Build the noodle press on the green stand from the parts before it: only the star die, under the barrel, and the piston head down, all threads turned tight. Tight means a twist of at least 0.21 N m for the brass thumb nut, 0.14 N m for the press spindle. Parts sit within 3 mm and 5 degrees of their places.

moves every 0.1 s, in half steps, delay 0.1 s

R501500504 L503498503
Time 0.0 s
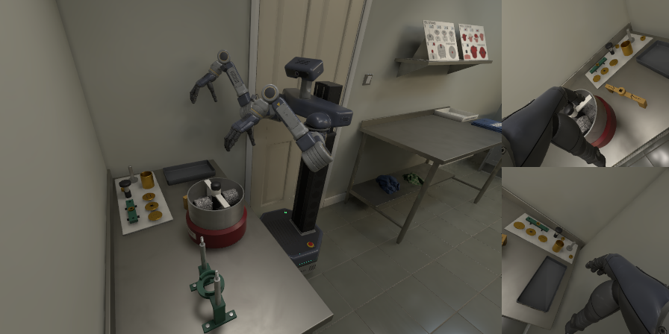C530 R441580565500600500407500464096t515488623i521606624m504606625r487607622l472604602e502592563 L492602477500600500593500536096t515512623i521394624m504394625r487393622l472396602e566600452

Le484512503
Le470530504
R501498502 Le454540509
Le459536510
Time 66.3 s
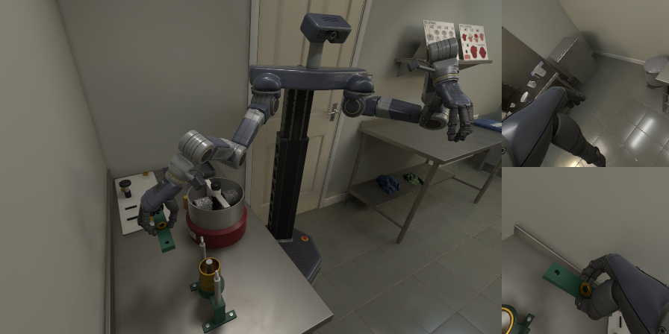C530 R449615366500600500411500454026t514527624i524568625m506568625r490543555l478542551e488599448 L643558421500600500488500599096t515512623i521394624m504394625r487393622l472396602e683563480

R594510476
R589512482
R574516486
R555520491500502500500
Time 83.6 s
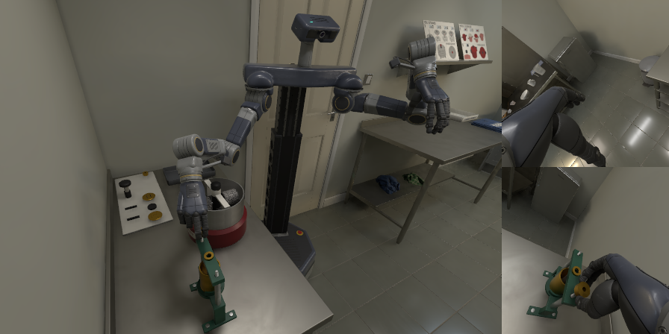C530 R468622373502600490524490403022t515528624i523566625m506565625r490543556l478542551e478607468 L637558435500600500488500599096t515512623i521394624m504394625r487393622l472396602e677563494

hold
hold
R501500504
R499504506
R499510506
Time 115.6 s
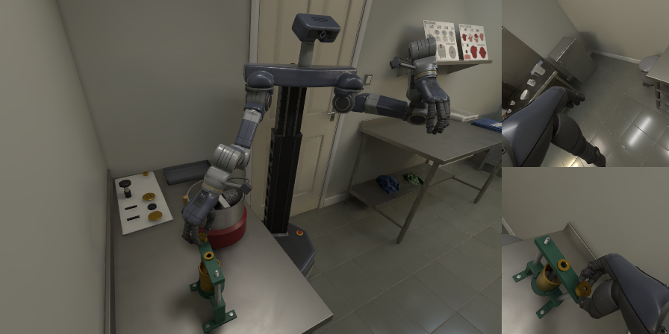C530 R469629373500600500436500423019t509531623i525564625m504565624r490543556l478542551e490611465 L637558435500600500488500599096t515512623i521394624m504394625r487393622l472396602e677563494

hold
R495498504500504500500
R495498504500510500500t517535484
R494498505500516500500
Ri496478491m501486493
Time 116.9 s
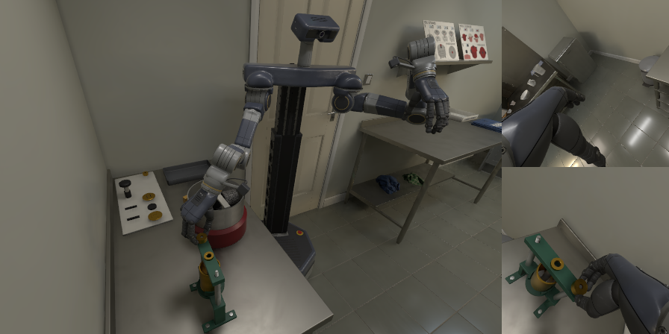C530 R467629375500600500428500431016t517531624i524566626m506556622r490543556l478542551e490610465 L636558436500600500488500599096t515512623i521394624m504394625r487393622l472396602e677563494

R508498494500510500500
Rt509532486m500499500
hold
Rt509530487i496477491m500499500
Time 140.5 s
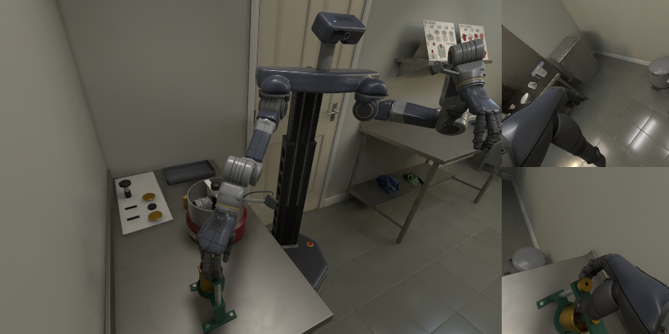C530 R481627350500600499456499410036t515525624i527579626m507573626r490540562l479539555e499613443 L651559408500600500488499599096t515512623i521394624m504394625r487393622l472396602e690563468

R457500466i496488498m499494498
R506496454i499496499m500500501r500500502l500500501
R548500461i500499500l500501503
R565500465i500501501r500500502
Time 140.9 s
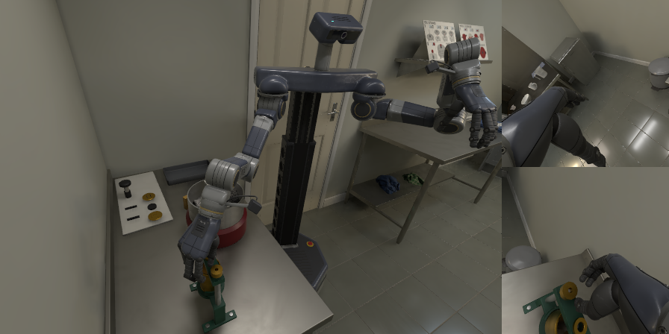C530 R478627343500600501455501411030t509523624i523568625m506568625r490540565l479539558e499606438 L650558409500600500488500599096t515512623i521394624m504394625r487393622l472396602e690563467

R568498473t507501501m500501500
R560498508t514509500i500501500e515516506
R535500546t508509500
R492500553t501503500
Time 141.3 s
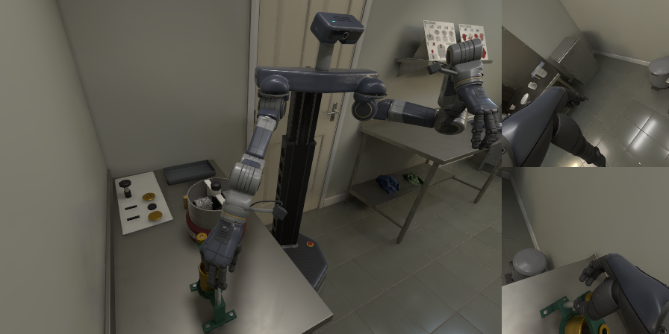C530 R490627342500600500456500410031t516523624i523569625m506569625r490540566l479539559e502607437 L651559409500600500488500599096t515512623i521394624m504394625r487393622l472396602e690563468

R454498542t498500500
R432500540
R424502536m498490498
R436504503m498486497
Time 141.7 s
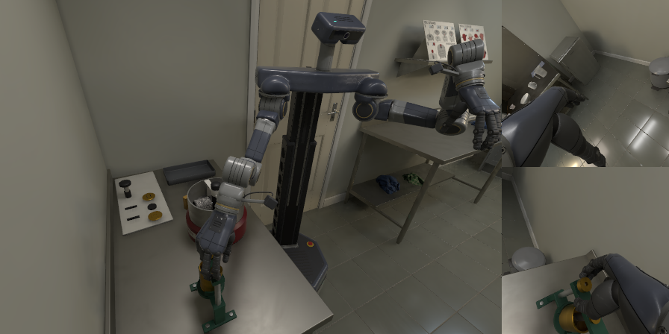C530 R480627350500600500456499410036t515524624i526579626m507572626r490540566l479539559e498613443 L651559408500600500488500599096t515512623i521394624m504394625r487393622l472396602e690563468

R460500463i497488499m499495499
R505496452i499497500m500500499
R547500462m500502500
R563500470i501501500
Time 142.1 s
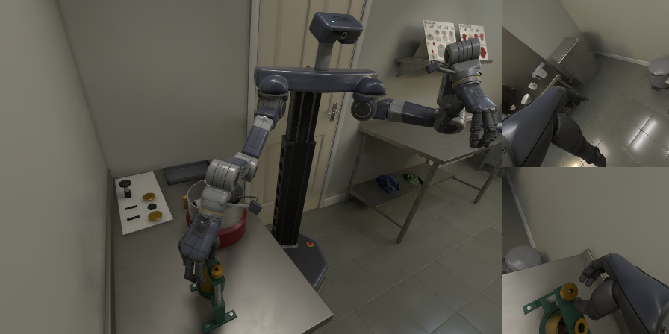C530 R478627343500600501455501411031t508522624i523569625m506568625r490540566l479539559e498606438 L650558409500600500488500599096t515512623i521394624m504394625r487393622l472396602e690563467

R567498474t507502500
R560498508t513510500
R538500547t508509499
R493500555t501502500
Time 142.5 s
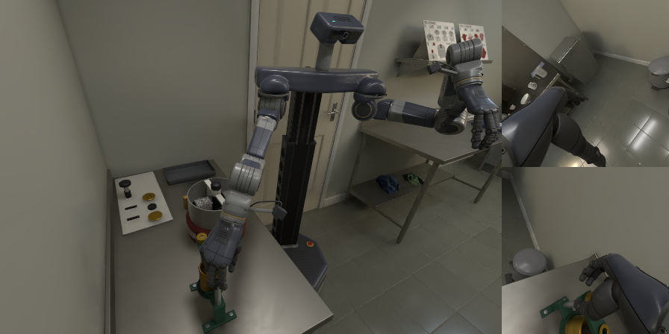C530 R490627342500600500456500410030t516524624i524569625m506569625r490540566l479539559e502607437 L651559409500600500488500599096t515512623i521394624m504394625r487393622l472396602e690563468

R452496542
R431498538
R422502537m498491498
R434504505i498495499m498485497
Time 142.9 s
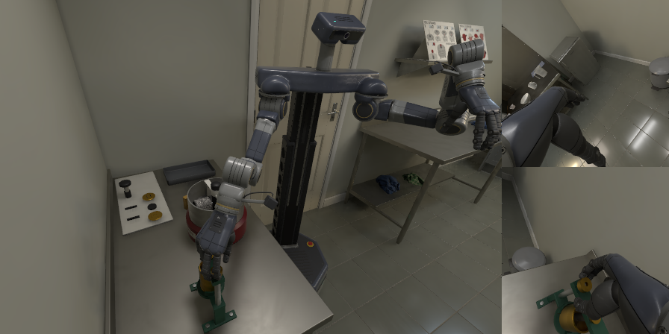C530 R480627350500600499456499410036t516525624i527580626m506573626r490540566l479539559e499613443 L651559408500600500488500599096t515512623i521394624m504394625r487393622l472396602e690563468

R458500464t499500500i497488499m500495499
R505496452i499496500m500499500
R547500462i500499500m500502501
R563500467i500501500
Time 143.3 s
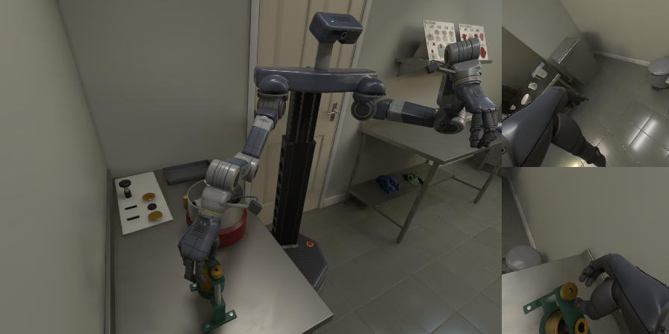C530 R478627343500600501455501411030t509523624i524568625m506568625r490540566l479539559e499606438 L650558409500600500488500599096t515512623i521394624m504394625r487393622l472396602e690563467

R567498474t507502500
R560498508t514510500e513516507
R536500548t508509500
R492500553t501502500
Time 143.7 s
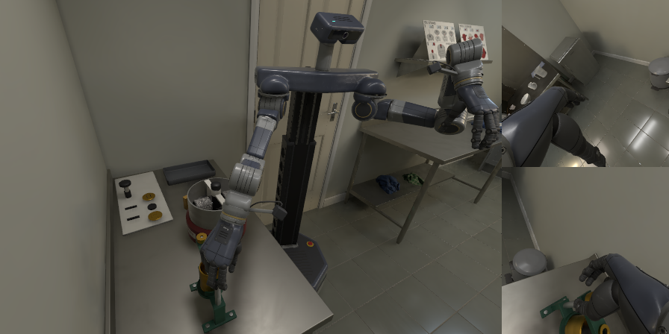C530 R490627344499600500456500410029t517525624i524569625m506569626r490540566l479539559e502610439 L651559408500600500488500599096t515512623i521394624m504394625r487393622l472396602e690563468

R455498537t498500500
R449498510t498499500
R461500493m498492498
R481500492m499490497
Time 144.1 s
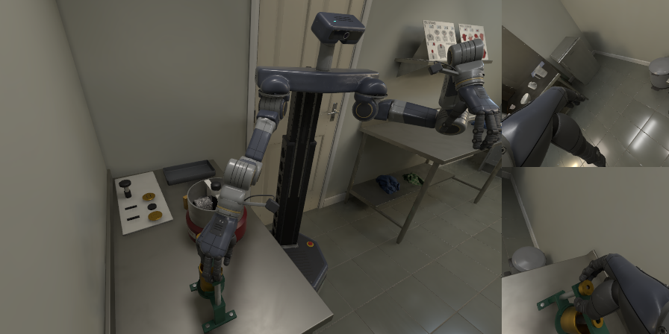C530 R484627346500600500456500410032t515525624i524570625m507575627r490540566l479539559e500611441 L651559409500600500488500599096t515512623i521394624m504394625r487393622l472396602e690563468

R493498498
Rm500499500
Rm500501501
Rm500502501
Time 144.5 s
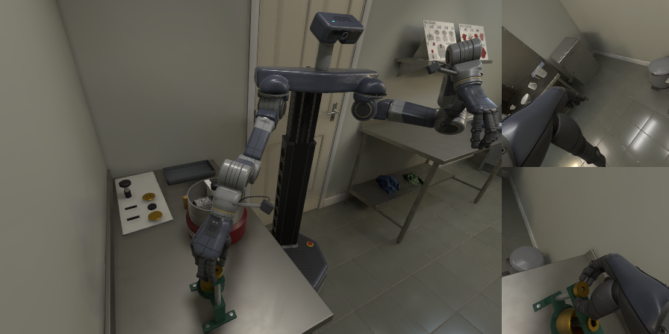C530 R482627346500600500455500410029t515525624i524570625m506568625r490540566l479539559e499609440 L650558409500600500488500599096t515512623i521394624m504394625r487393622l472396602e690563468

Rm500501500
R498498501
hold
hold
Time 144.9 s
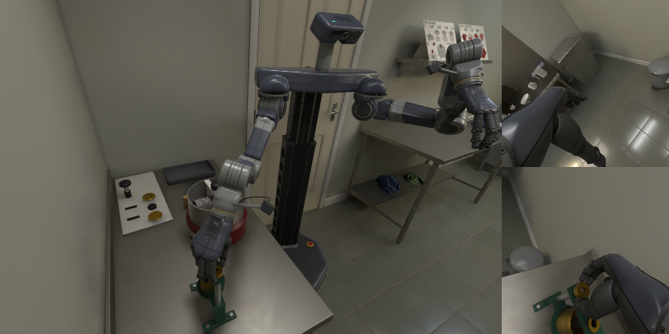C530 R482627345500600500455500410030t515525624i524570625m506569625r490540566l479539559e499609440 L650558409500600500488500599096t515512623i521394624m504394625r487393622l472396602e690563468

hold
R494500487
R493500475
R516498469
R541498472t501509499
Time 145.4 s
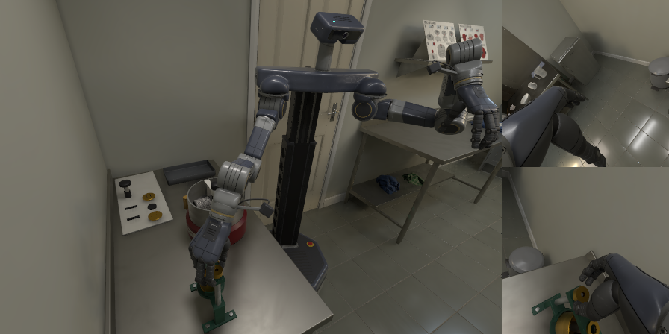C530 R482627342500600501455501411039t514516625i524570625m506569625r490540566l479539559e500605437 L651558409500600500488500599096t515512623i521394624m504394625r487393622l472396602e690563468

R548500508t502511499
R533500550t500504499
R494498556t499500500
R454498542t500499500
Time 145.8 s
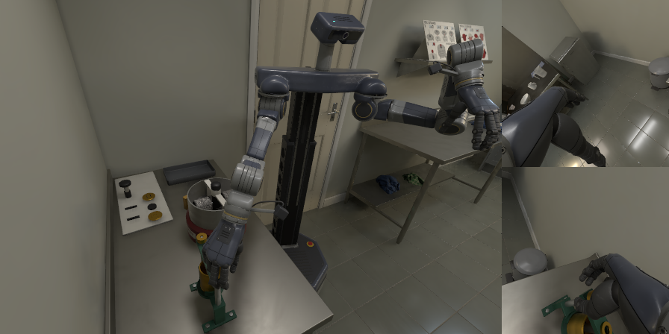C530 R490627345500600500456500410029t515526624i524570625m506569625r490540566l479539559e502612440 L651559408500600500488499599096t515512623i521394624m504394625r487393622l472396602e690563468

R432500537t500499500
R425502535m498490498
R437504502i498494499m498486497
R460500463i498489499m499496499
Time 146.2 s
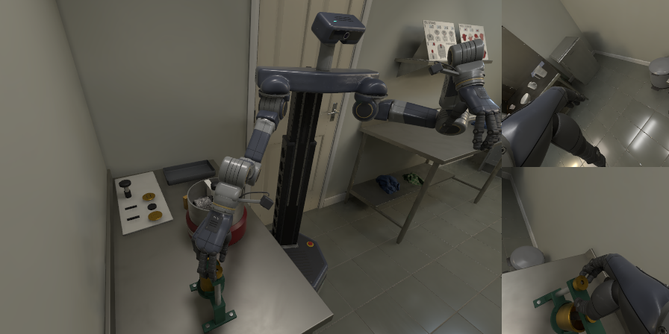C530 R478628350500600500456500410032t515525624i525574626m507570626r490540566l479539559e497612442 L651559408500600500488500599096t515512623i521394624m504394625r487393622l472396602e690563467

R506498454i499497500m500501500
R548500464
R564500468i500501500
R568498473t508502501
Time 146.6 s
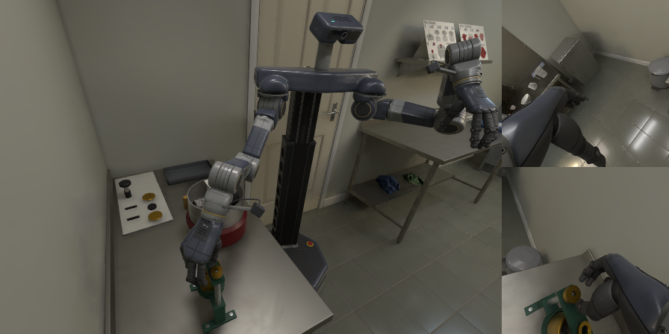C530 R479628342500600501455501411034t505520624i523568626m506569625r490540566l479539559e500606437 L650558409500600500488500599096t515512623i521394624m504394625r487393622l472396602e690563467

R562496506t514510501
R538498547t508510500
R493500555t501502500
R452498542t498500500
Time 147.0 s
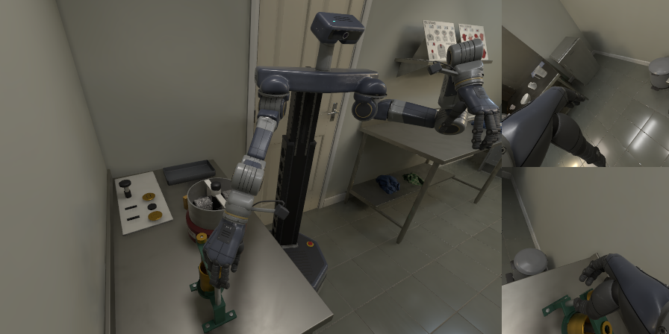C530 R491628345499600500456500410029t517525625i524569626m507569625r490540566l479539559e503612440 L651559408500600500488499599096t515512623i521394624m504394625r487393622l472396602e690563468

R432498537e470508520
R424502536m498492498e465504518
R436504503m497486497
R460500463i498489499m499495499
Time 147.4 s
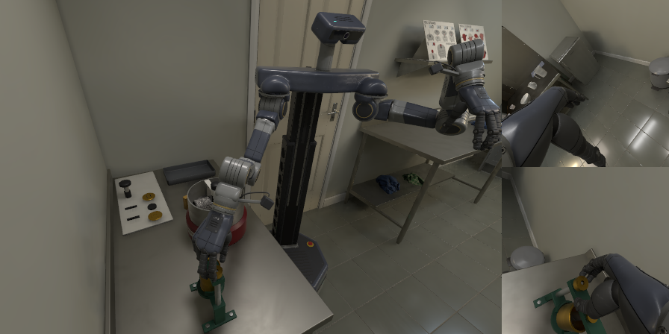C530 R478628350500600500456500410033t515525625i525574626m507570625r490540566l479539559e497612443 L651559408500600500488500599096t515512623i521394624m504394625r487393622l472396602e690563467

R505496452i500497499m499500500
R548500464
R564500468i500501500
R568498473t508502500m501501500
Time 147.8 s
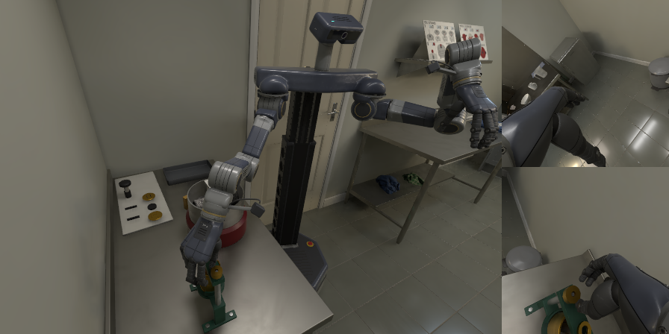C530 R479628342500600501455501411034t504520624i524568625m506569625r490540566l479539559e499605437 L650558409500600500488500599096t515512623i521394624m504394625r487393622l472396602e690563467

R562498506t515510500
R538500547t509510499
R493500555t501502500
R452498542
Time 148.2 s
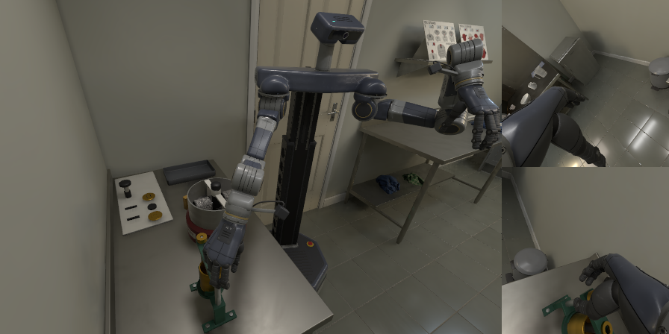C530 R491628345499600500456500410029t518525624i524569625m507569625r490540566l479539559e502612440 L651559408500600500488499599096t515512623i521394624m504394625r487393622l472396602e690563468

R432498537t498499500m499499500
R424502536m498492498
R436502503m497486497
R460500463i497489499m499495499
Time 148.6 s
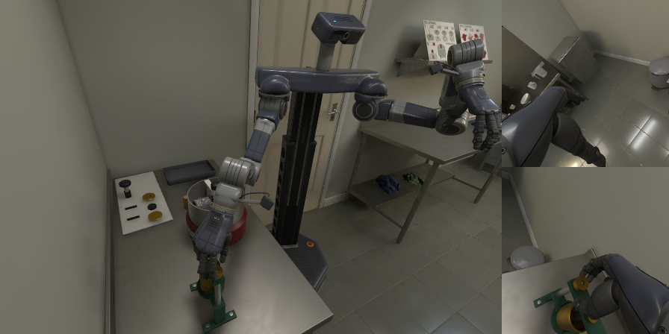C530 R480628350500600500456499410036t516525624i526579626m507572626r490540566l479539559e498613443 L651559408500600500488500599096t515512623i521394624m504394625r487393622l472396602e690563468

R505498452i499497499m499500500
R543500468m500502501
R546498496i501501500
R534498519
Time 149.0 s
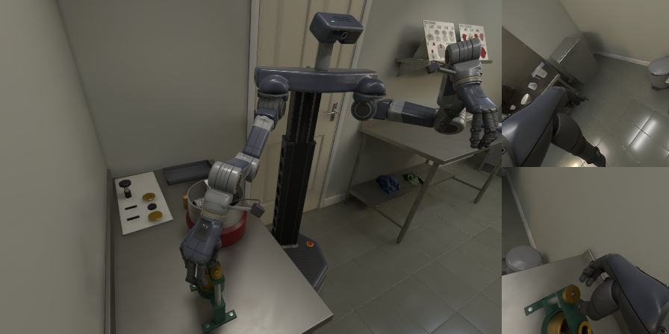C530 R479628343500600501455501411032t507522624i523568625m506569625r490540566l479539559e499607438 L650558409500600500488500599096t515512623i521394624m504394625r487393622l472396602e690563467

R519498518t510503501
R505498509t506504500
Rt501501500
Rt499500500
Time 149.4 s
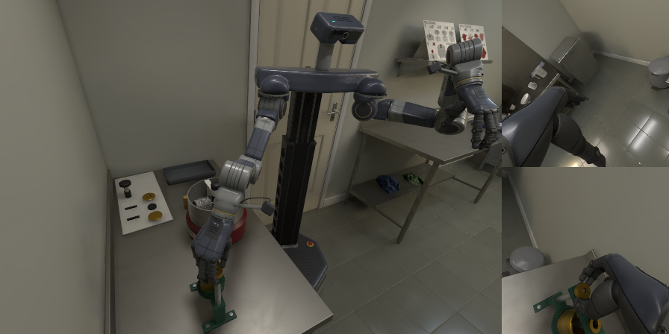C530 R483628345500600500456500410030t517525625i524569625m506569626r490540566l479539559e500610440 L651558409500600500488500599096t515512623i521394624m504394625r487393622l472396602e690563468

hold
hold
hold
R498498504t499500500
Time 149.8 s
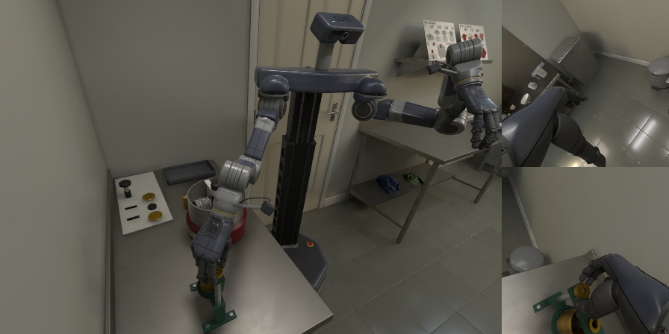C530 R483628345500600500455500410030t516525625i524569625m506569626r490540566l479539559e500610440 L650558409500600500488500599096t515512623i521394624m504394625r487393622l472396602e690563468

hold
hold
hold
R500500503500488500500
R500502503500476500500
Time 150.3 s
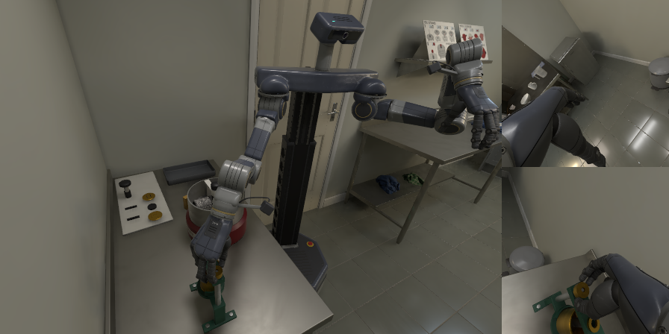C530 R482628345500600500457500410030t515525625i524569625m506569626r490540566l479539559e499610440 L650558409500600500488500599096t515512623i521394624m504394625r487393622l472396602e690563468

R500502503499472498500
R500504503499468498500
R500502503500458500500
R500500503500454500500
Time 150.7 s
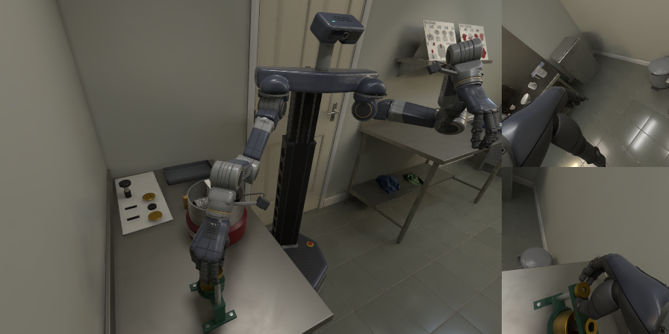C530 R482629346500600500479500402030t515525625i524569625m506569626r490540566l479539559e497610441 L650558409500600500488500599096t515512623i521394624m504394625r487393622l472396602e690563468

R500498503500468500500
hold
hold
Rt500505500i500496500m501495500
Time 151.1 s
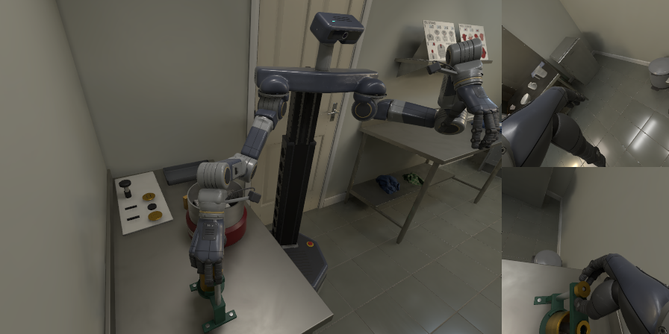C530 R482629346500600500498500400030t515525625i524569625m506569626r490540566l479539559e495608441 L650558409500600500488500599096t515512623i521394624m504394625r487393622l472396602e690563468

Rt500506500i500490500
Rt500506500i500495500m500494500
Rt501507498i499498499m500496498
Rt502522493i498492497m499490496r500500498l500500498
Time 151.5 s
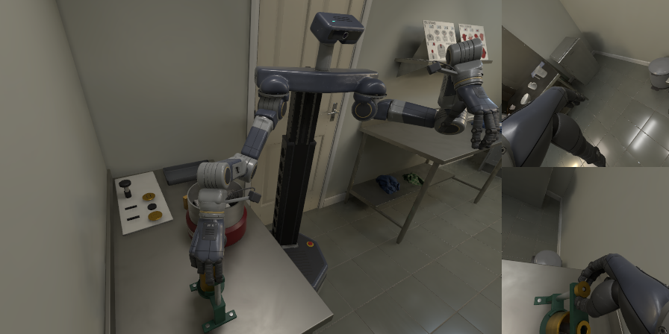C530 R482629345500600500498500400024t515527625i524566626m506566626r490540566l479539559e496608441 L650558409500600500488500599096t515512623i521394624m504394625r487393622l472396602e690563468

Rt504534485i497485494m499484492r500500497
Rt504537483i497482493m499482491l501500497
Ri497481493m499481491r500500497
R500498500498504501500r500500497l501501498
R500498500498520501500m500482492l501501498
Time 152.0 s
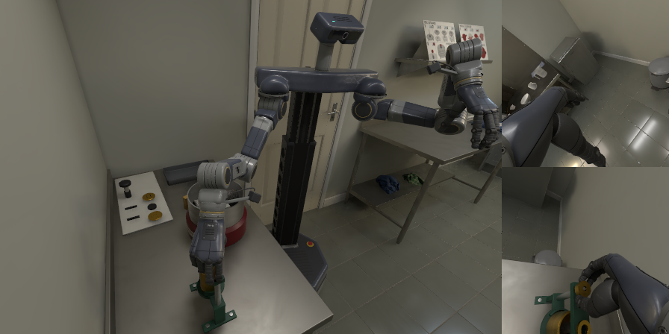C530 R482629346500600500497500400020t515530624i524565625m505565625r490540562l479539556e496609441 L650558409500600500488500599096t515512623i521394624m504394625r487393622l472396602e690563468

R498498501500536500500t505536483r500500497l500500498
R498498501500544500500i497482494l500500498
R498498501500546500500e510502497
R498498501500546500500r500501498l500501498
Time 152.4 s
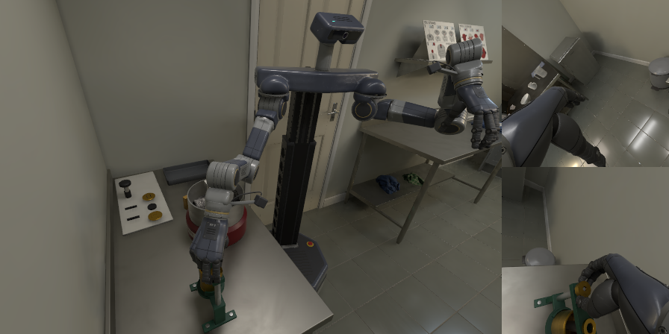C530 R482629346500600500475500403020t513529624i524565625m506565625r490540559l479540554e498610441 L651558409500600500488500599096t515512623i521394624m504394625r487393622l472396602e690563468

R498498501500546500500
R498498501500544500500
R497498503498538501500t510537483r500501499l500501499
R498498504498522501500
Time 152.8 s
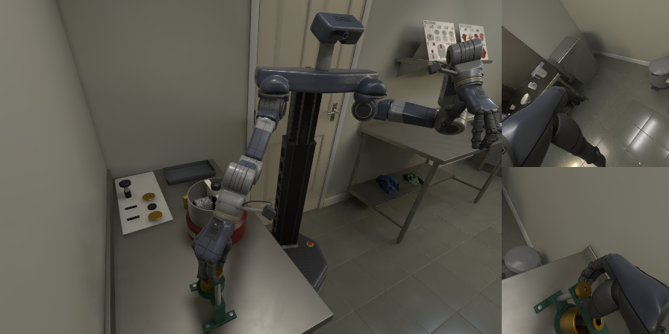C530 R483629345500600500445500417020t510529624i524563625m506565625r490541557l478541552e501610439 L651558409500600500488500599096t515512623i521394624m504394625r487393622l472396602e690563468

Rt513537483i497484494m499481491r499501499
R495498504
Rt514536484r499501499
hold
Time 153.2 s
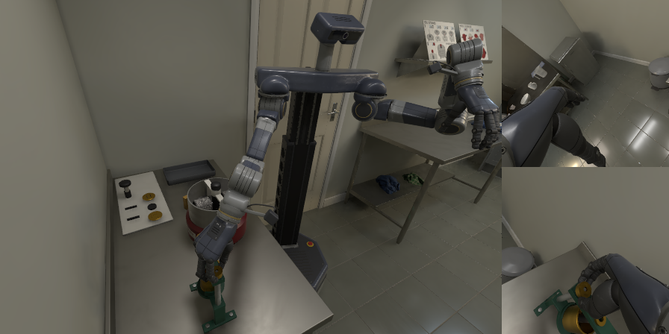C530 R483629345500600499437499422020t510530624i525563625m507566625r490542556l478542551e502610439 L651558409500600500488500599096t515512623i521394624m504394625r487393622l472396602e690563468

hold
Rt507519494i498492497m499490496
Rt499500500i500499500m500499500
Rt500499500i500501500m500501500
Rt500498500i500503500m500503500
